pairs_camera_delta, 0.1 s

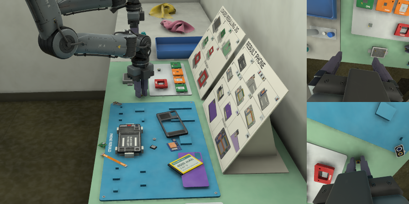R -48 -35 1563, 1 89 46, -83 27 -49, 18. L -82 -288 1750, 3 89 45, -1 45 -89, 94. Base. Camera 706, -1 -88 -47

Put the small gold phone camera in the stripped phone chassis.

R: position x=+0 y=+0 z=+0 grip=-3 | base forward=+0 left=+0 turn_left=+0.0
